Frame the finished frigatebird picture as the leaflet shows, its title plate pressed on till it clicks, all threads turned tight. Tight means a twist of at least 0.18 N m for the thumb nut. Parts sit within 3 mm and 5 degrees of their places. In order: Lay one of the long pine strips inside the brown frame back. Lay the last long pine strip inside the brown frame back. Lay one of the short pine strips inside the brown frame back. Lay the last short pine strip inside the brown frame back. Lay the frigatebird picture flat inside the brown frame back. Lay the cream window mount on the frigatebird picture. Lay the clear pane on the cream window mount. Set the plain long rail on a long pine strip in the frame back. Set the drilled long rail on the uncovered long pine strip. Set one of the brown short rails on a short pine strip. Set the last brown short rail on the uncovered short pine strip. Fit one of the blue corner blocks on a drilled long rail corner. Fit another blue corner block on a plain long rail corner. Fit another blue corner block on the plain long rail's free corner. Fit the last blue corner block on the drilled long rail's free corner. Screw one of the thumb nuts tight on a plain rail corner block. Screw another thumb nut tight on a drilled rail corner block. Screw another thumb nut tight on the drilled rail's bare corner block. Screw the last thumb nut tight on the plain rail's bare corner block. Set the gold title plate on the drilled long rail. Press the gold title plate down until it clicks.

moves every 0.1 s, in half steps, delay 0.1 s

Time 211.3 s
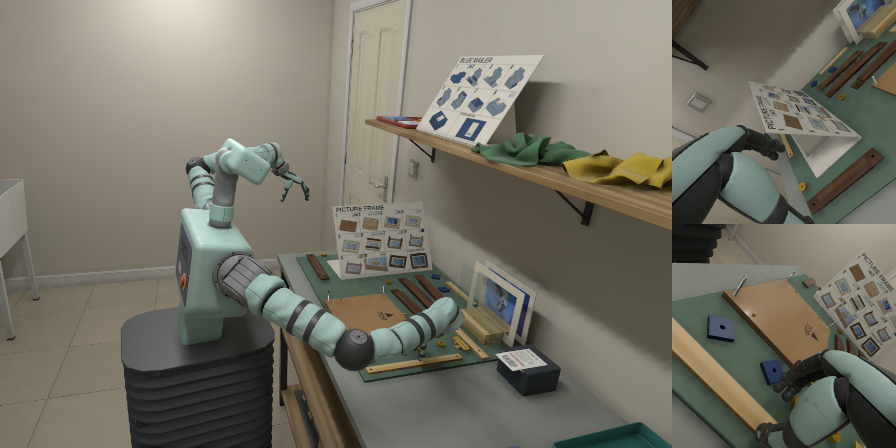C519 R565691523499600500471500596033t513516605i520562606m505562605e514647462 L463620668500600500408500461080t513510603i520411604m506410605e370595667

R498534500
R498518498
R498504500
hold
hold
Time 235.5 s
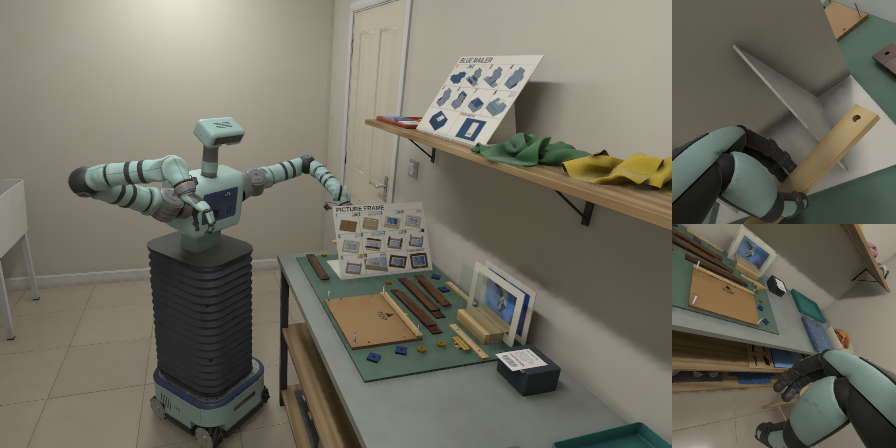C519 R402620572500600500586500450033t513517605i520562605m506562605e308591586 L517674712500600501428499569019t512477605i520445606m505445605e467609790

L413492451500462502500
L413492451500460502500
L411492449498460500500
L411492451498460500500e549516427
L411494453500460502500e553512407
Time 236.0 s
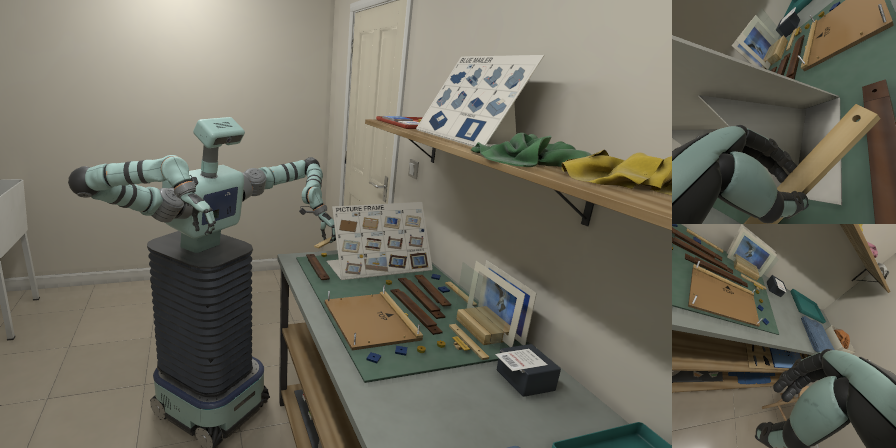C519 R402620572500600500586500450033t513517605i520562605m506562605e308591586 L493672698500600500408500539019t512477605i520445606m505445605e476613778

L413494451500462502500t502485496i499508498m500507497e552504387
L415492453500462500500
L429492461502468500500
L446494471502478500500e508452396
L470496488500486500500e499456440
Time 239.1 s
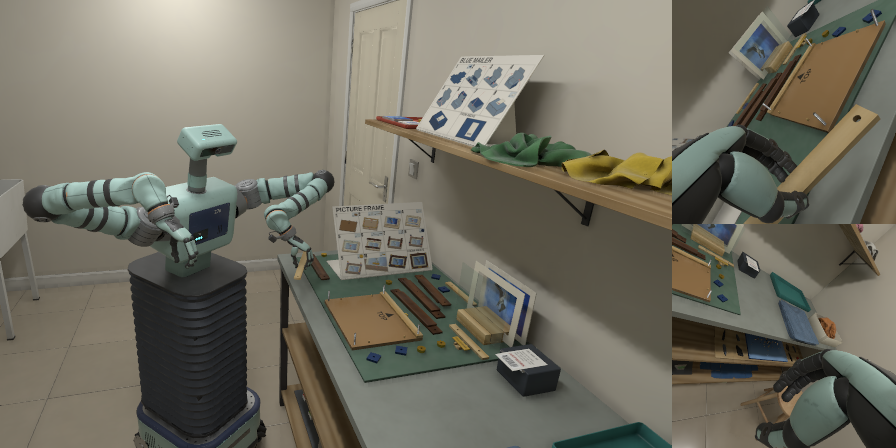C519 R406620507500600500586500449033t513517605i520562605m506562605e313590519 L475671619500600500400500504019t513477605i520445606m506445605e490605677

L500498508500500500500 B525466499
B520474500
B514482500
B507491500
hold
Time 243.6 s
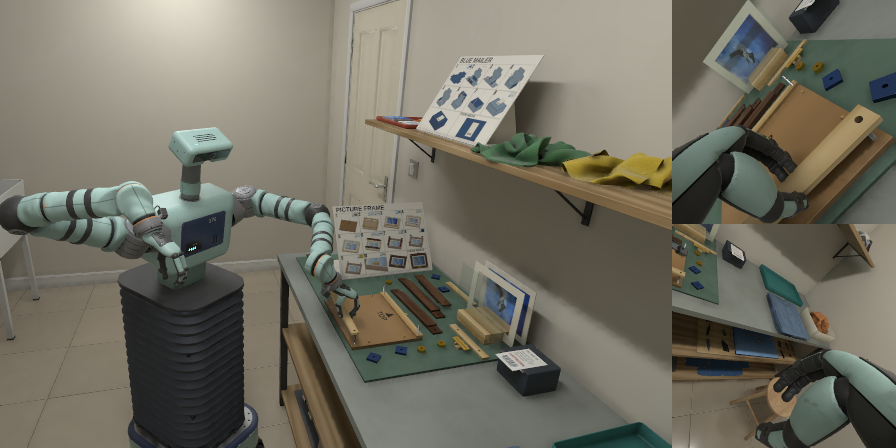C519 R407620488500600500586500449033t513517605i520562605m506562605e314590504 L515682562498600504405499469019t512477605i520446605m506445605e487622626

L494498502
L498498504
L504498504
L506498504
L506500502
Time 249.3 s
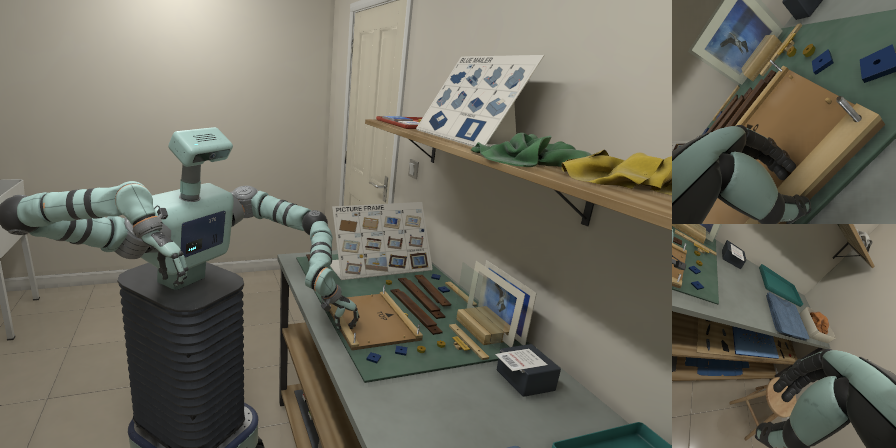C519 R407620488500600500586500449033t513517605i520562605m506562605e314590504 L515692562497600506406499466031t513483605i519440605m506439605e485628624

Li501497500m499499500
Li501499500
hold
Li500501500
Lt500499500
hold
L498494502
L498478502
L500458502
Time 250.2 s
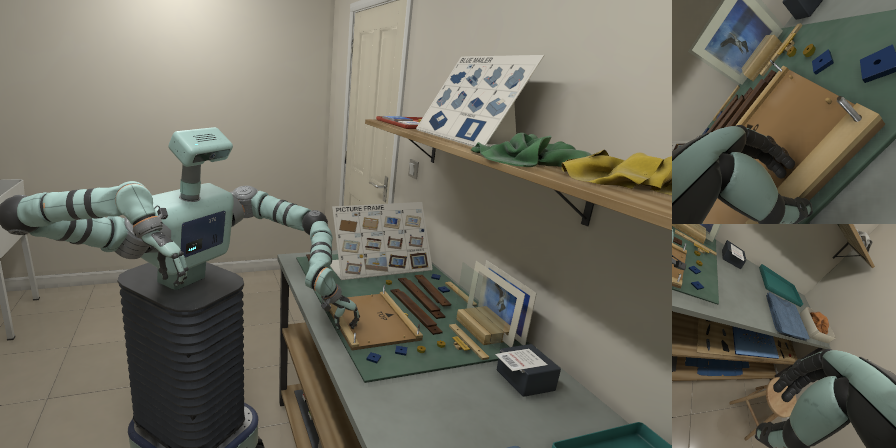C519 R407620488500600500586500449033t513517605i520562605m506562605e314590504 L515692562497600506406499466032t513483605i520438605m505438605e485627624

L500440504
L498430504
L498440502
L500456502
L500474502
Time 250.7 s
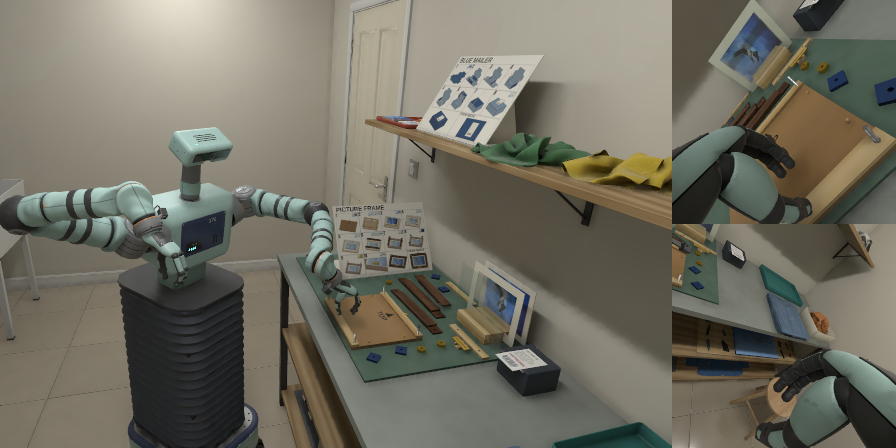C519 R407620488500600500586500449033t513517605i520562605m506562605e314590504 L515677562497600506406499466032t513483605i520438605m505438605e486618625

hold
hold
hold
B500501497
B500504489
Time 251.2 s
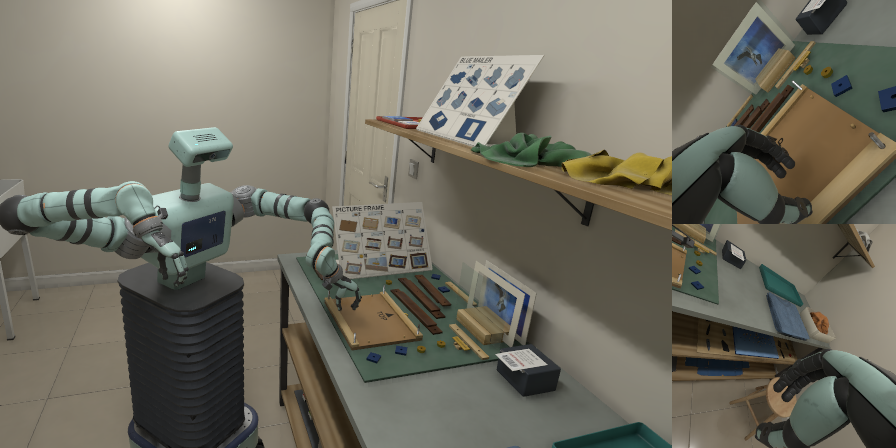C519 R407620488500600500586500449033t513517605i520562605m506562605e313590504 L515675561497600506406499467032t513483605i520438605m505438605e486618625

B500509477
B501514465
B501519454
B501522444
B502525436
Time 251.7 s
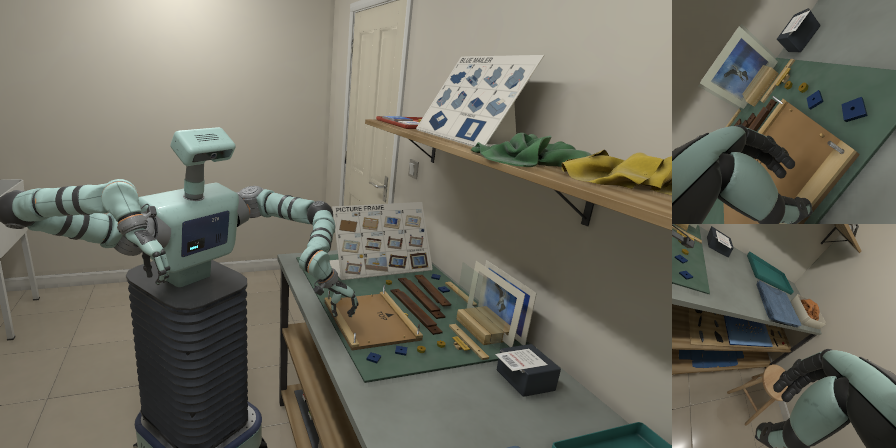C519 R392620491500600500577500437033t513517605i520562605m506562605e302590520 L510675547497600506402499481032t513483605i520438605m505438605e491618615

B503528430
B503530426
B502530424
B502530424
B502529427
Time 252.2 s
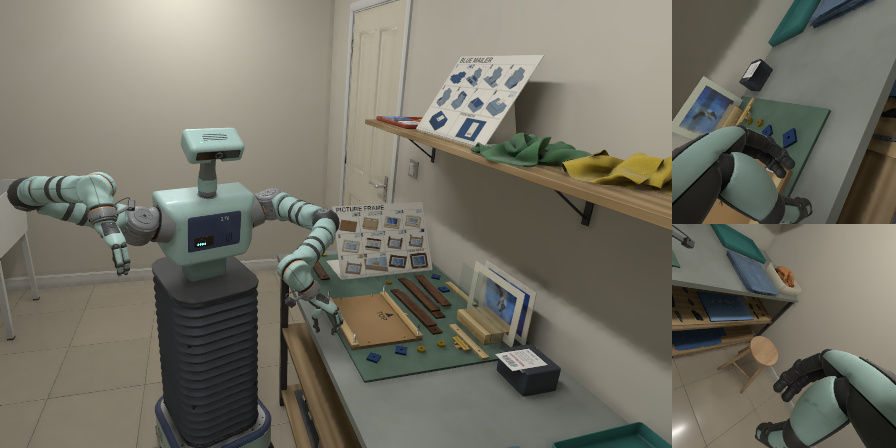C519 R367620502500600500557500418033t513517605i520562605m506562605e288590554 L495675523499600507400499509032t513483605i520438605m505438605e495618593

B502527431
B502525437
L500498502 B502522444
B501519453
B501514464
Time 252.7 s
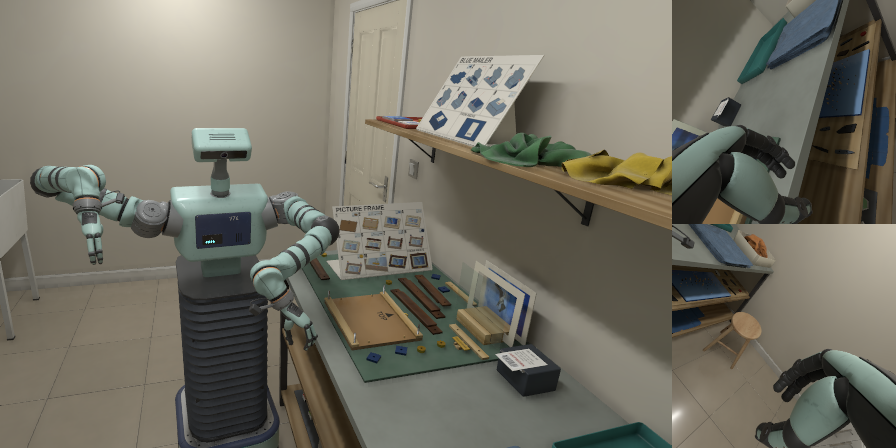C519 R349620515500600500536500407033t513517605i520562605m506562605e284590584 L479675507501600507405499531032t513483605i520438605m505438605e494618575

B501509476
B500504489
hold
hold
hold
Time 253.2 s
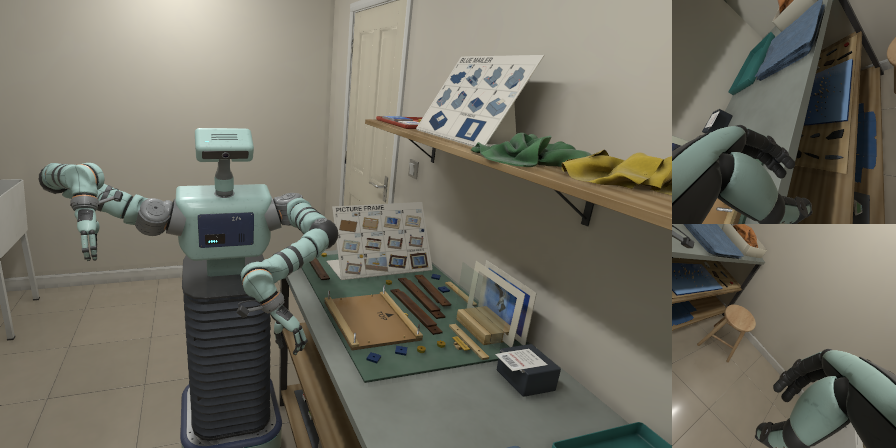C519 R345620518500600500532500405033t513517605i520562605m506562605e284590590 L475675504501600507406499535032t513483605i520438605m505438605e494618571

hold
hold
L524498522500498500500t500501500i500499500m500499500
L547498545500494500500
L567500561498492500500
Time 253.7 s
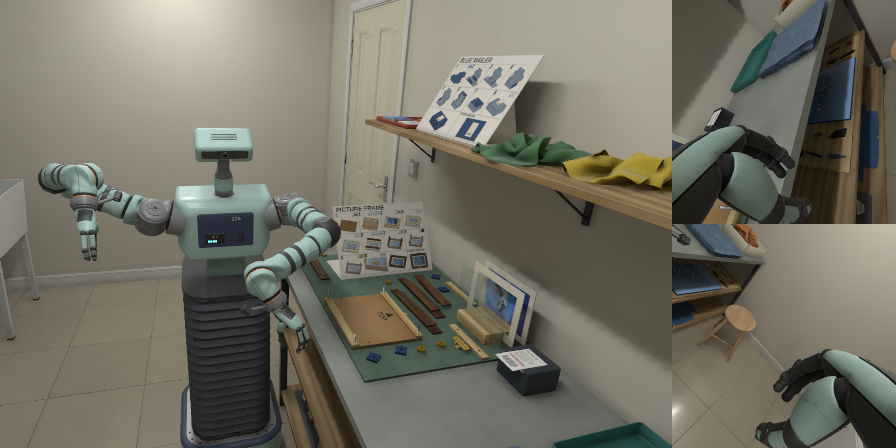C519 R345620518500600500532500405033t513517605i520562605m506562605e284590590 L480675509501600507406499533033t513483605i520438605m505438605e500616574

L579500569498490500500
L583500573500490500500
L583500575500490500500
L583500575500488500500
L583500575502488500500
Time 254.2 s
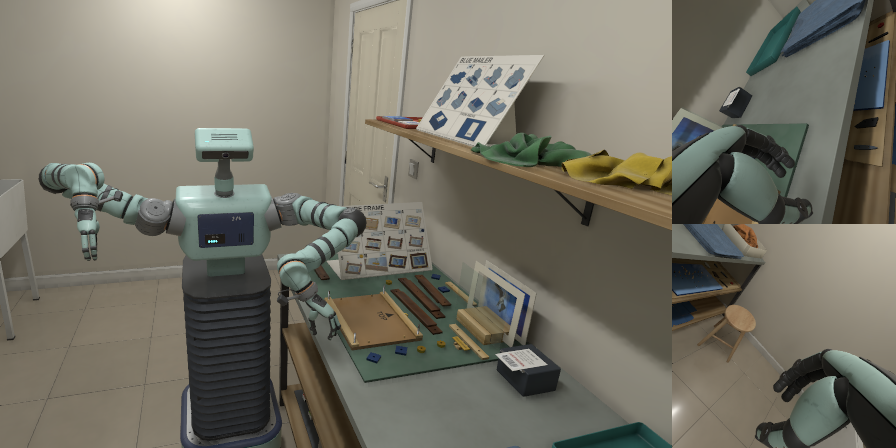C519 R345620518500600500532500405033t513517605i520562605m506562605e284590590 L501676528501600505403499525033t513483605i520437605m505437605e520612591

L583500573502490500500
L583500573500490500500
L583502575500488500500
L583500573500490500500
L583500573500490500500
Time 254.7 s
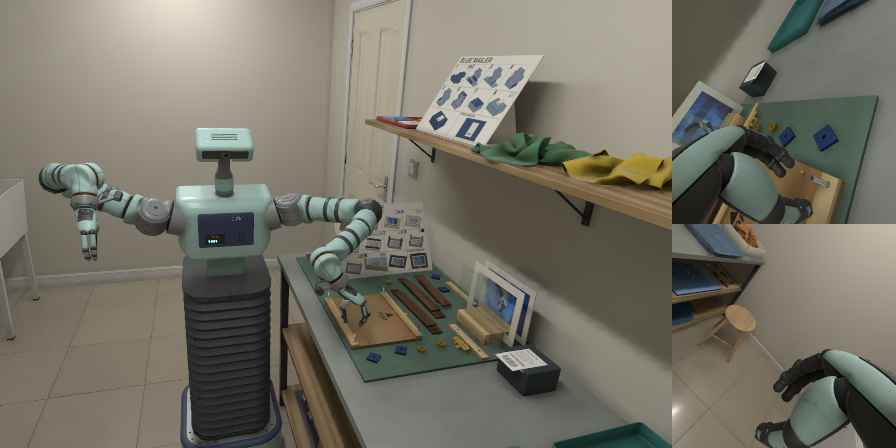C519 R345620518500600500532500405033t513517605i520562605m506562605e284590590 L524677547500600504401499515033t513484605i520437605m505437605e533610613

L581500573500490500500
L581500573500490498500
L581500571500490498500
L581500571500488500500
L581500573500488500500
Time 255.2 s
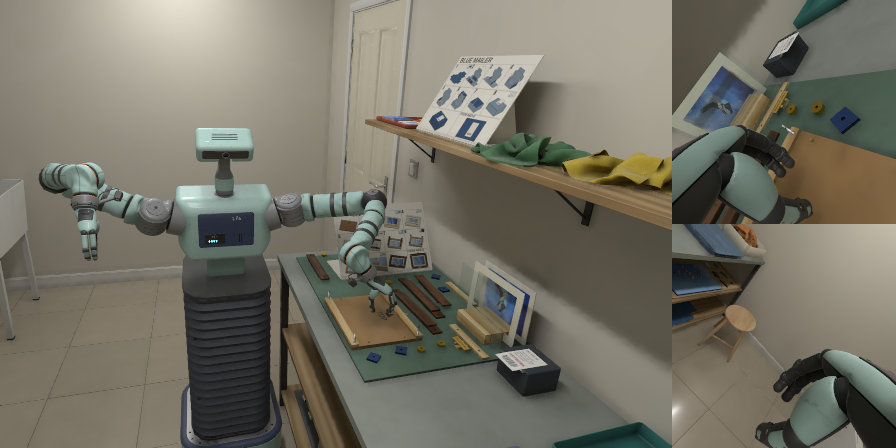C519 R345620518500600500532500405033t513517605i520562605m506562605e284590590 L547678567500600504400499505033t513484605i520437605m505437605e537608636

L581500573498490500500
L581500573498490498500
L581498573500490498500
L581498573500490500500
L579500571500490500500
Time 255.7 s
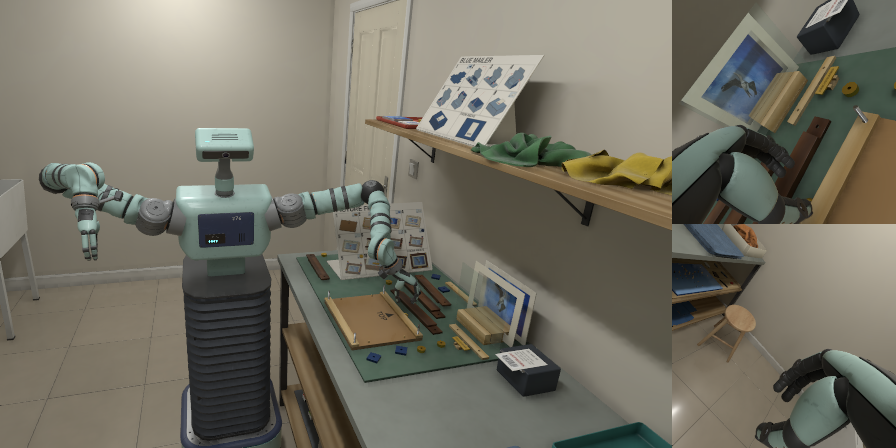C519 R345620518500600500532500405033t513517605i520562605m506562605e284590590 L569678587499600503400499496033t513484605i520437605m505437605e535603652

L579500571498490498500
L579500573498490498500
L579500573500490500500
L581500573500490500500
L581498571498490498500
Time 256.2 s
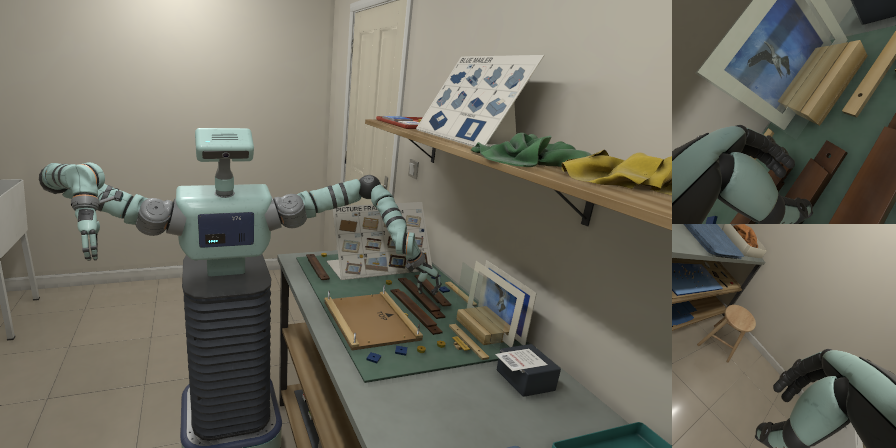C519 R346620518500600500532500405033t513517605i520562605m506562605e284590590 L592679606499600502401499486033t513484605i520437605m505437605e533601659

L579498571498490498500
L579500573500488498500
L579500573500488498500
L579500571498490498500
L579500571498490500500
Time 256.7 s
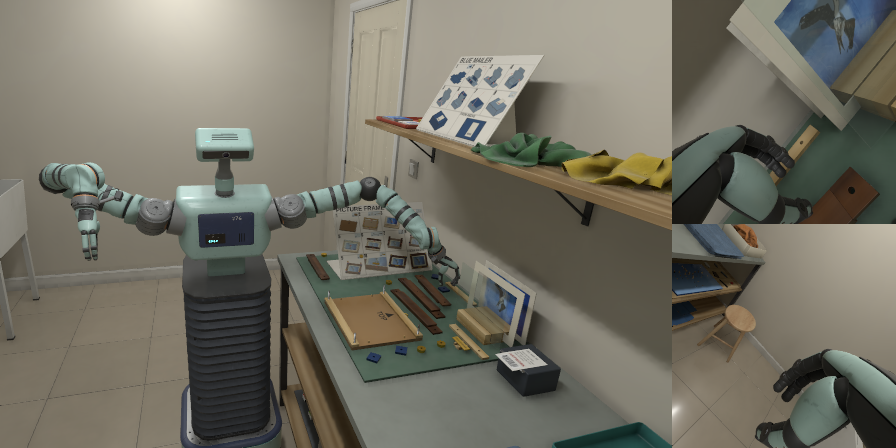C519 R346620518500600500532500405033t513517605i520562605m506562605e284591590 L614680626499600501403499476033t513484605i520437605m505437605e535604657

L577500569500490500500
L563500557500492498500
L543500541500494498500
L522498522
L506496506
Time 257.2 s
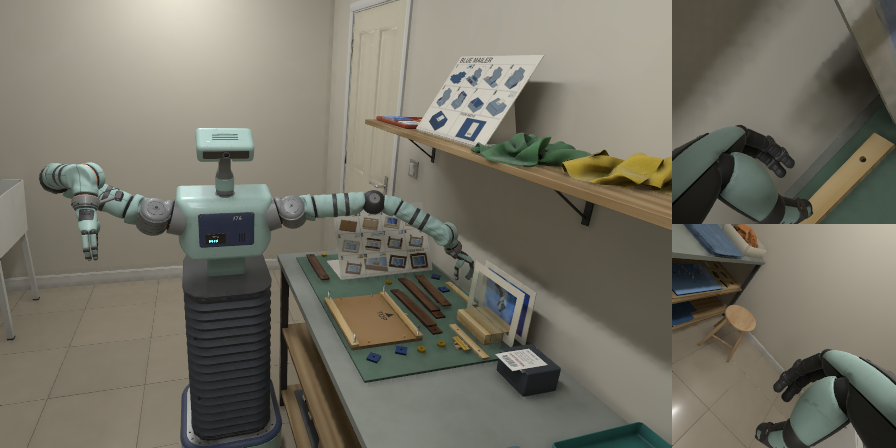C519 R346620518500600500532500405033t513517605i520562605m506562605e284591590 L629680639499600500405499470033t513484605i520437605m505437605e538615650

L498496500500500498500
hold
hold
hold
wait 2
L496496500
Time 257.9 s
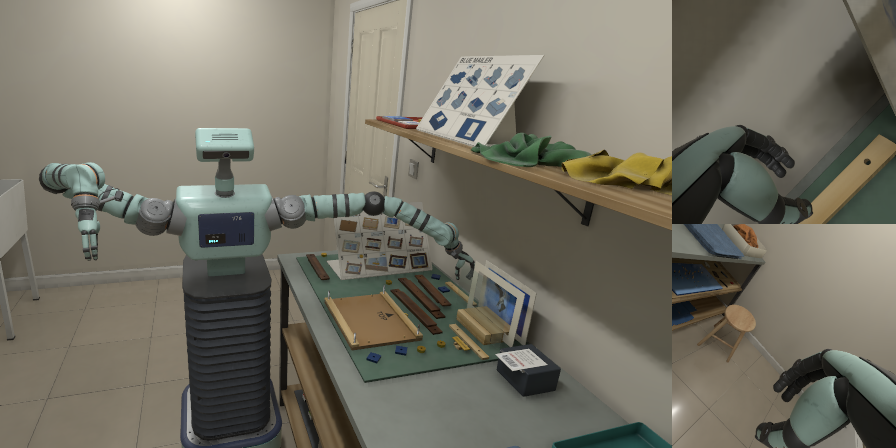C519 R346620518500600500532500405033t513517605i520562605m506562605e284591590 L629680639500600500405500470033t513484605i520437605m505437605e538615650

hold
hold
hold
L496520498
L494542494e502520482
L494548492
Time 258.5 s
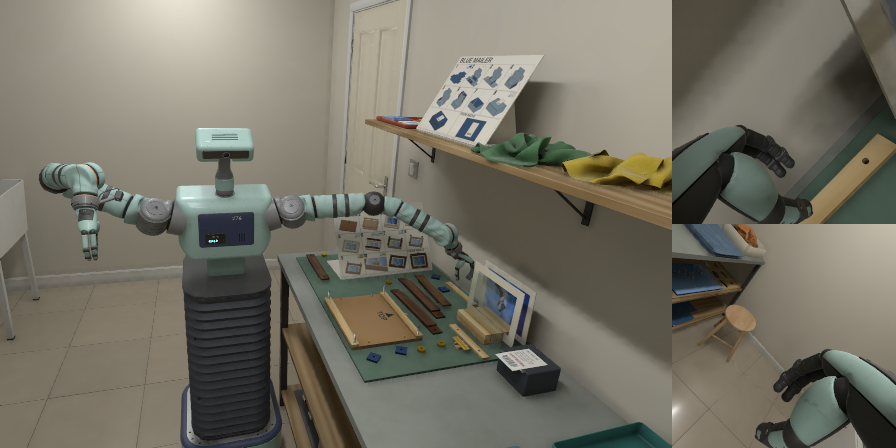C519 R346620519500600500532500405033t513517605i520562605m506562605e284591590 L629684638500600500405500470033t513484605i520437605m505437605e538617648

L496546494
L496542498
L498532500
L498516502
hold
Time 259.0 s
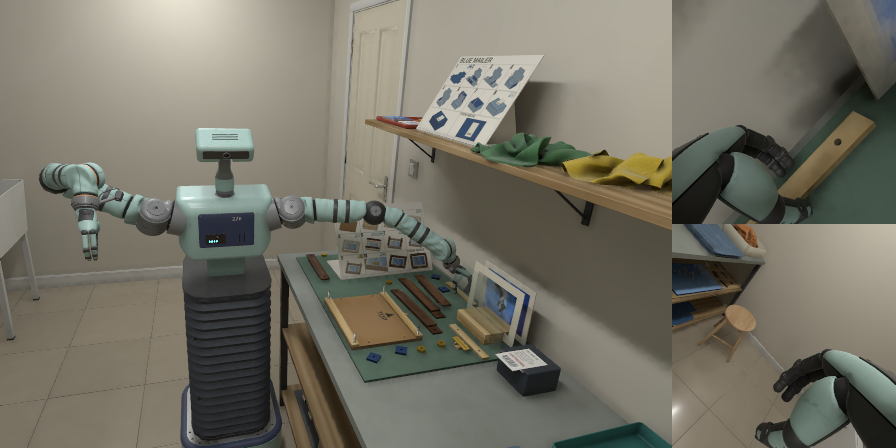C519 R346620518500600500532500405033t513517605i520562605m506562605e284591590 L628696637500600500405500470033t513484605i520438605m505437605e539623645

hold
hold
Lt500496500i500503500m500503500
Lt500494500i500505500m500505500
Li500505500m500505500
Lt500493500i500506500m500505500
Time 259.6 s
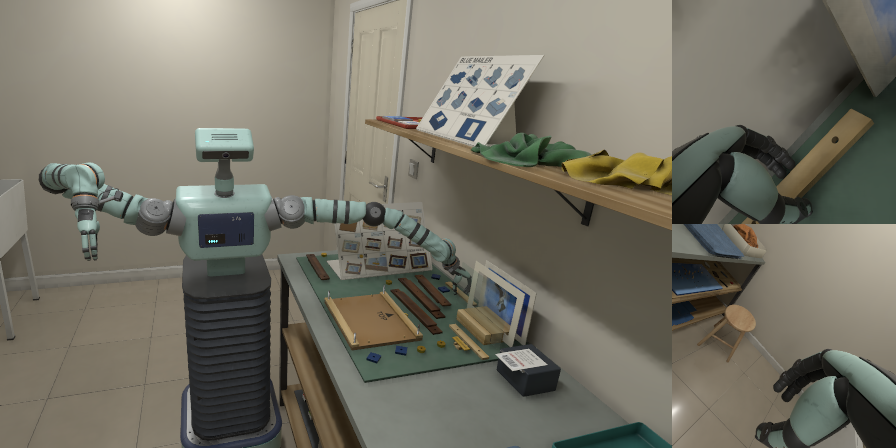C519 R345620518500600500532500405033t513517605i520562605m506562605e284591590 L628696637500600500405500470028t513481605i520441605m505441605e539624645

Lt500494500i500506500m500505500
Lt500493499i500506500m500505500
Lt500497499i500501500m500505500
Lt500493498i499502499m500502499
Lt501487497i499504498m500503498
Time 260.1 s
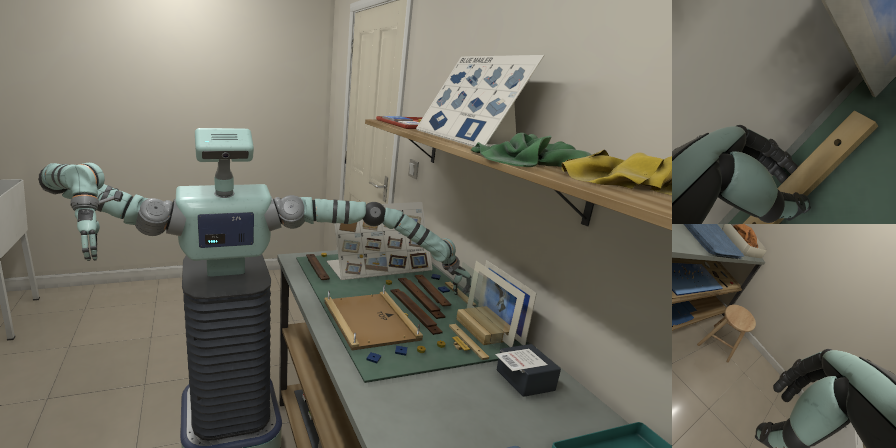C519 R345620518500600500532500405033t513517605i520562605m506562605e284591590 L628695637500600500405500470021t513479605i520445606m505446606e539624645

Lt501482495i499507498m500505497
hold
hold
L500470502m500506498
L500436502
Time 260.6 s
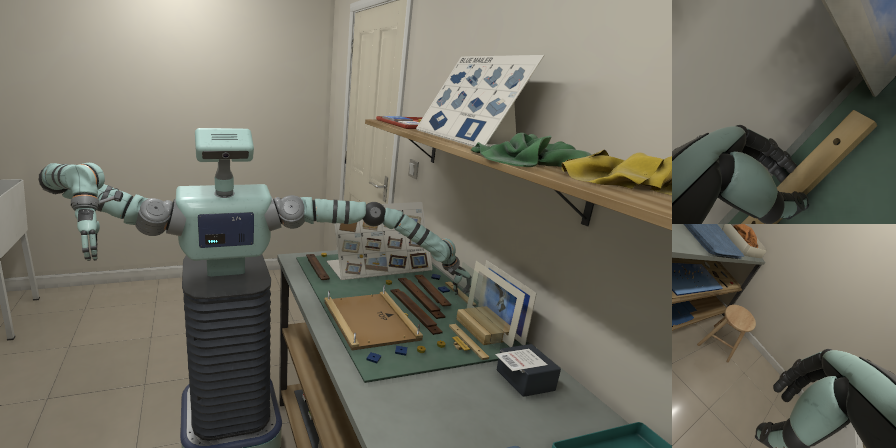C519 R345620518500600500532500405033t513517605i520562605m506562605e284591590 L628695637500600500405500470019t513477605i520445605m506445605e539622646

L498406502
L496390500500504500500
L494384500500508500500
L496384498500510500500
L498386496498514500500
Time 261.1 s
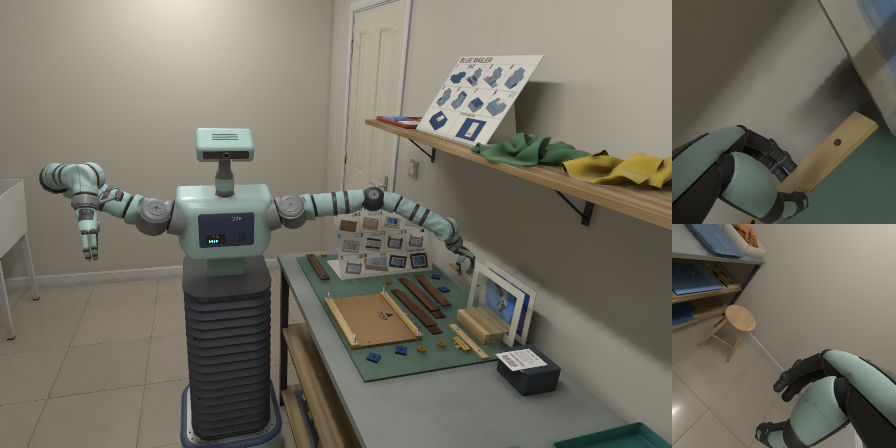C519 R346620519500600500532500405033t513517605i520562605m506562605e284591590 L628669637500600500403500474019t512477605i520445606m506445605e536607653

L498388494498516500500
L496388494500518500500
L496386494500518500500
L492388490500520500500
L484398482500522500500t503485496i499508498m499507497
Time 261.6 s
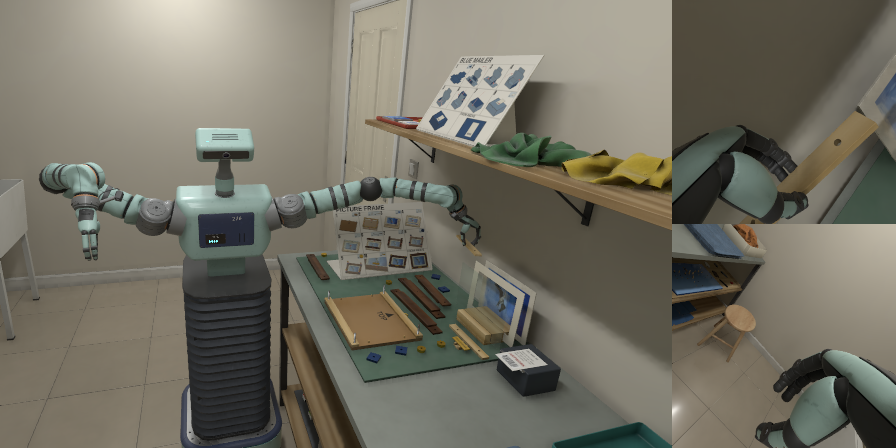C519 R346620519500600500532500405033t513517605i520562605m506562605e284591590 L628638635500600500401500490019t512477605i520445606m506445605e534601654

L465434461500528500500
L445478441500532500500
L433512431500534500500
L427536427498534500500e483494550
L425546427498532502500
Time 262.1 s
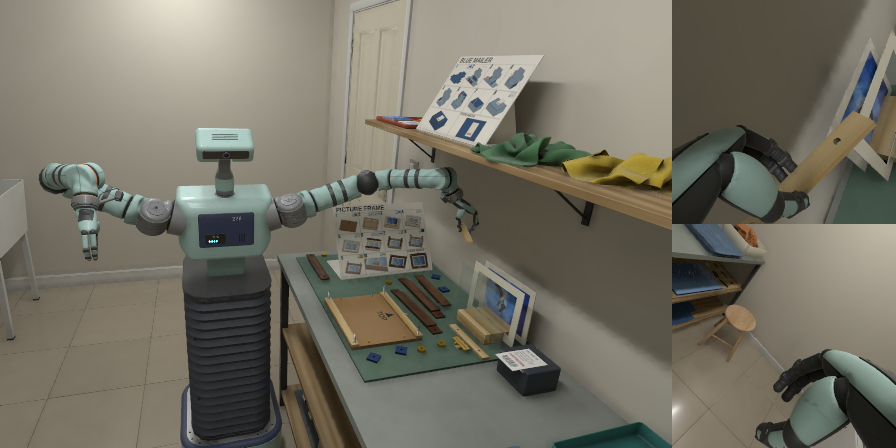C519 R346620519500600500532500405033t513517605i520562605m506562605e284591590 L616630621501600501402501517019t514477605i520445606m505445605e530597665

L427548425498532502500
L429548427500532502500
L427546425498532502500
L427548427498534502500
L427548427500534502500
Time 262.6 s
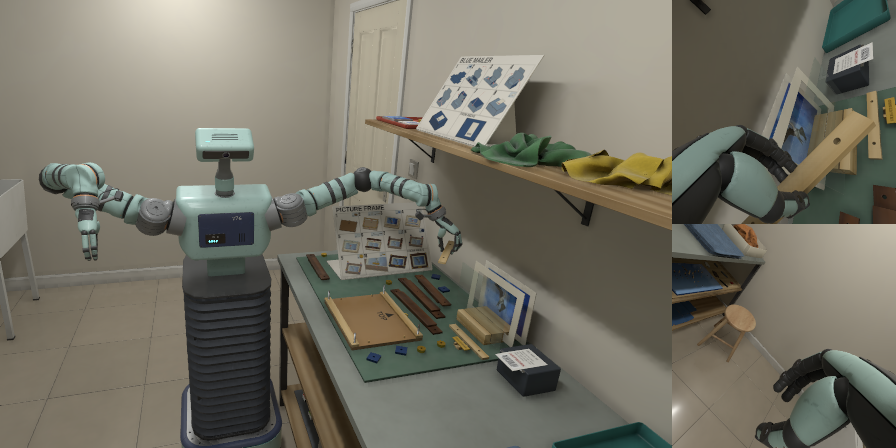C519 R346620518500600500532500405033t513517605i520562605m506562605e284591590 L597642601501600500411501546019t514477605i520445606m505445605e528597669

L427546427500532502500
L427546427498532504500t500485496
L427548427498532502500
L427546429500532502500
L429544429500532502500
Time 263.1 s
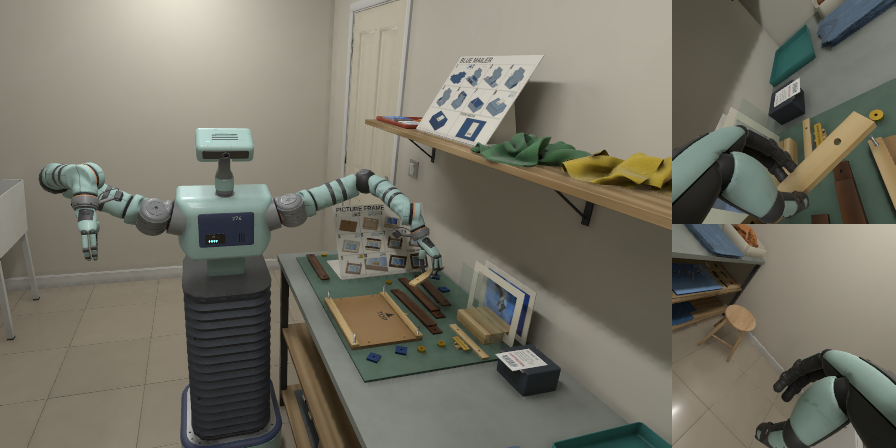C519 R346620518500600500532500405033t513517605i520562605m506562605e284591590 L577656580501600500429500571019t513477605i520446606m505445605e531599663

L429544429498532502500
L429544429498532500500
L429542429500532500500
L429542429500532500500
L433542431498530500500
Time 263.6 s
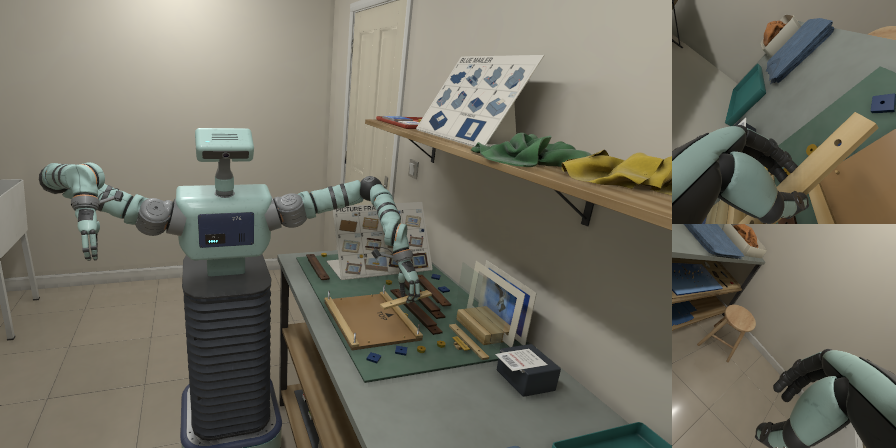C519 R346620518500600500532500405033t513517605i520562605m506562605e284591590 L558669560500600501454499589019t513477605i520446606m505445605e536604649

L445534445498524502500e507514446
L459524459500518502500e505512456
L476510480500510500500e502508476
hold
L498496502498502500500
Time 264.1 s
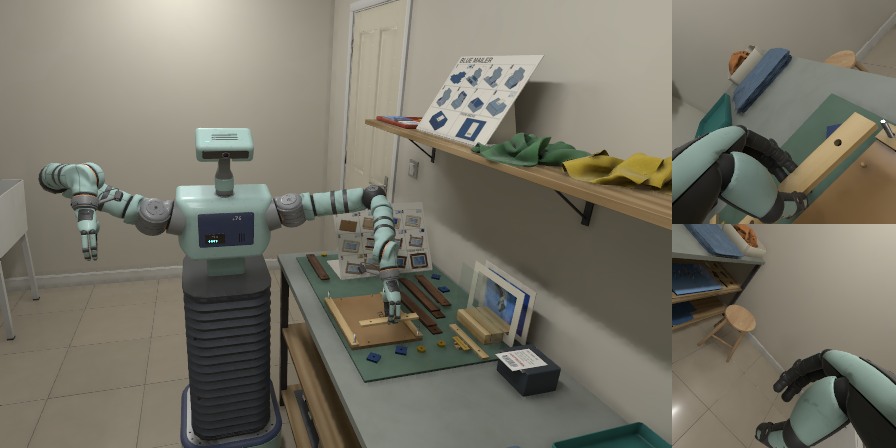C519 R346620518500600500532500405033t513517605i520562605m506562605e284590590 L547676549500600501470499595019t513477605i520446606m505445605e537606640

hold
hold
L500514502500498502500
L500532502
L500542502498498502500
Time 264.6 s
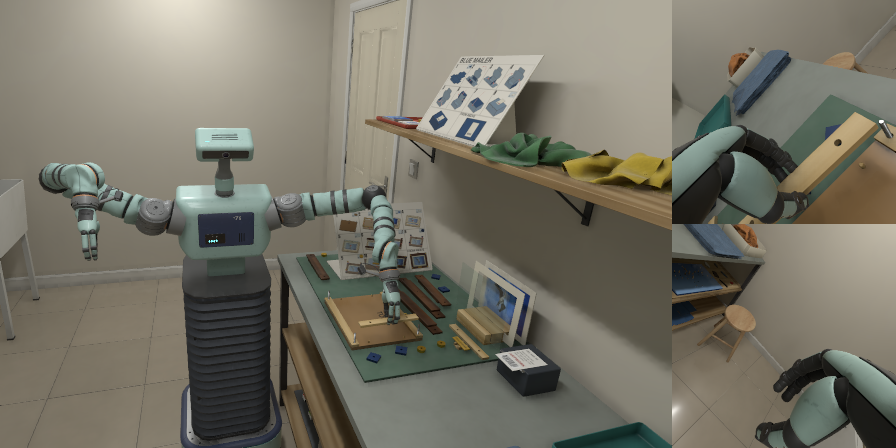C519 R345620518500600500532500405033t513517605i520562605m506562605e284590590 L547679549499600500470500595019t513477605i520446606m505445605e537608639

L500544502498498504500
L500538502498498504500
L500530502498498502500
L500514502t502485496i499508497m500506498
L498502502
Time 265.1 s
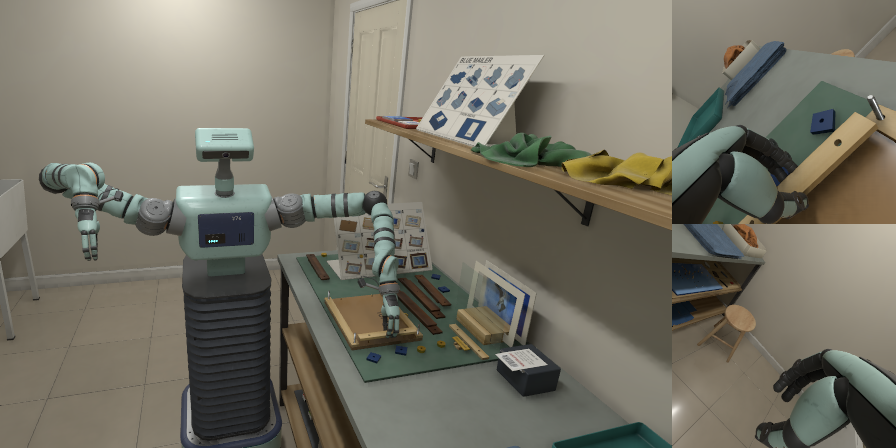C519 R346620518500600500532500405033t513517605i520562605m506562605e284590590 L547689549496600499468500595019t513477605i520446606m505445605e538611637

hold
hold
L498498502502498498500
L498500502502498494500
L498502500
